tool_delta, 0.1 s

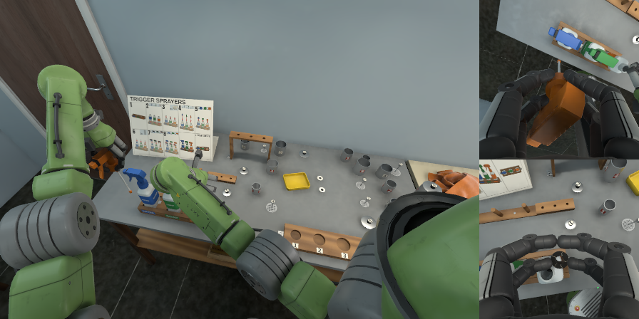R -125 641 475, 19 82 54, 94 0 -33, 0, tips 18 -9 126, 18 6 124, -18 18 131, -18 -18 131. L -380 497 430, 0 100 0, 98 0 20, 11, tips 18 13 146, 18 -14 146, -18 -14 145, -18 14 146. Base. Head -22 48. Camera 841, 0 74 67, 100 0 0

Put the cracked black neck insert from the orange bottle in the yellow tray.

R522527514499500502500t500503498i500497499m500483491r500517490 L500500500500500500489t499493497i503514494m503509497r503487494 B500500500
